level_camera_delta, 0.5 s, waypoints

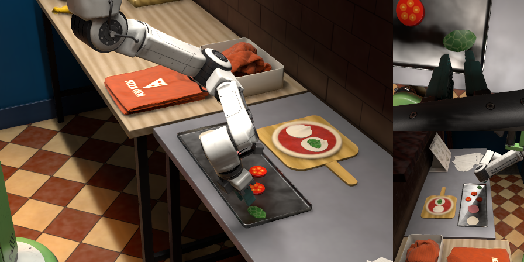R 120 1053 1401, 35 90 27, 60 0 -80, 20. Base. Camera 1128, -1 52 86, 100 1 0

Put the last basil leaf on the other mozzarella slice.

R539549528500501500500 B500500500
